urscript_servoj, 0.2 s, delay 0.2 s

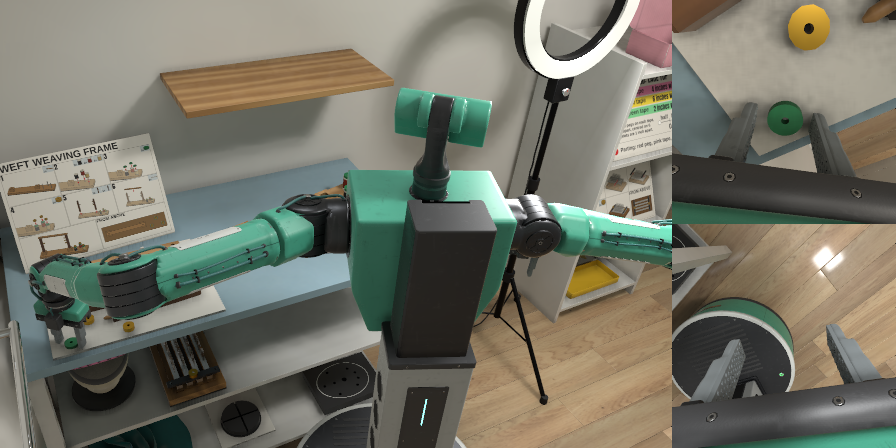R joints 0 80 -24 137 -115 81 -120, 336 -372 7, 0 0 -100, -16 -99 0, 76. L joints 79 130 -108 91 98 -62 -58, 68 805 23, 1 0 -100, -27 -96 -1, 48. Torso joints 576. Base. Camera -1032 308 1151, 81 -9 -58, -7 -100 5
servoj([0.0037, 1.3927, -0.4217, 2.3829, -2.0039, 1.4221, -2.0940]) # right
rq_move(79) # right
servoj([1.3780, 2.2703, -1.8918, 1.5940, 1.7026, -1.0898, -1.0064]) # left
rq_move(143) # left
set_torso([0.576])
set_base([0.000, 0.000, 0.0000])

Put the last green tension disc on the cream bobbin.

servoj([0.0043, 1.3938, -0.4209, 2.3837, -2.0025, 1.4227, -2.0936]) # right
servoj([1.3841, 2.2708, -1.8959, 1.5956, 1.6974, -1.0900, -1.0034]) # left
rq_move(235) # left
